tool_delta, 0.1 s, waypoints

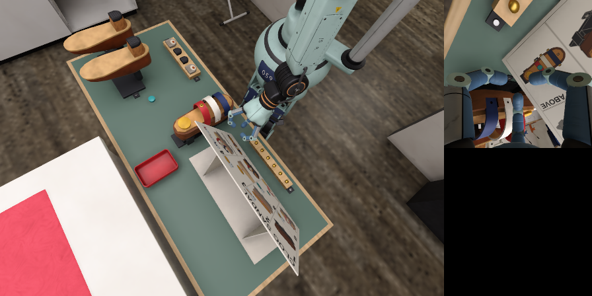R 108 663 316, -45 87 -21, -57 -45 -69, 36, tips 0 -26 132, 23 13 132, -22 13 133. Base. Camera 746, 7 94 35, 100 -7 0

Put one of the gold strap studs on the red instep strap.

R526473529504510487499t500500499i500500501m500500500
